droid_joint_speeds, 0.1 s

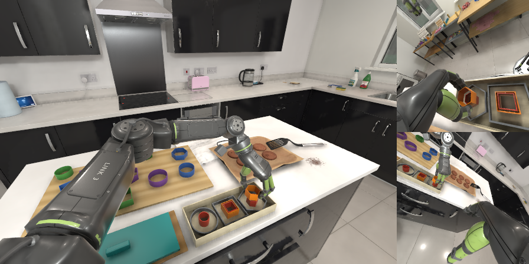R joints 84 55 -42 107 -87 95 -170, 449 -231 1197, 0 0 -100, 76 65 0, 96, tips 15 -12 123, 21 106 124, 4 106 125, -13 107 122, -28 104 102. L joints 98 31 -103 70 134 -67 -67, 542 101 1016, 0 -1 -100, 9 100 -1, 38, tips 15 -20 124, 23 -74 125, 7 -74 125, -10 -42 56, -22 -42 51. Torso joints 443. Base. Camera 102 47 1442, 76 46 -46, 52 -86 0

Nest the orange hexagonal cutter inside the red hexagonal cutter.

[0.00, 0.00, 0.00, 0.00, 0.00, 0.00, 0.00, 0.00, 0.000, 0.000, 0.000, 0.000, 0.000, 0.000, 0.000, 0.000, 0.000, 0.000, 0.000, 0.000, 0.000, 0.000, 0.000, -0.03, 0.02, 0.02, 0.04, -0.05, 0.11, -0.05, 0.76, 0.000, 0.000, 0.000, 0.000, 0.000, 0.000, 0.000, 0.000, 0.000, 0.000, 0.000, 0.000, 0.000, 0.000, 0.000, 0.000, 0.000, 0.000, 0.00]
